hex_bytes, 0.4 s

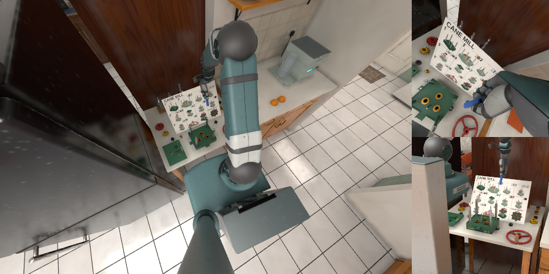R 5 666 606, 21 87 -44, -33 49 81, 8, tips 15 36 124, 24 58 125, 6 59 125. Base. Camera 1006, 0 90 44, 100 0 0

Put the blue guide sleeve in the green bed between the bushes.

997711BA45F77C9811FFF800800800800800800800800800800800800
